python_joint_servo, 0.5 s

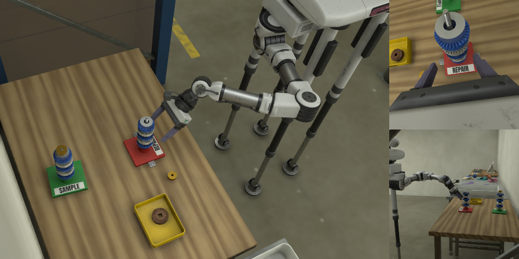R joints -80 96 88 122 117 59 -54, 780 127 120, 69 0 -73, 1 -100 1, 84. Torso joints 570. Camera 1291 928 1457, -38 -45 -81, -86 49 14
arm.servo_j([-1.388, 1.672, 1.535, 2.135, 2.045, 1.027, -0.935])
arm.gripper.move(0.084)
torso.move(0.570)

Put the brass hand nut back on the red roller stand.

arm.servo_j([-1.313, 1.754, 1.548, 1.883, 1.735, 1.371, -1.159])
arm.gripper.move(0.052)
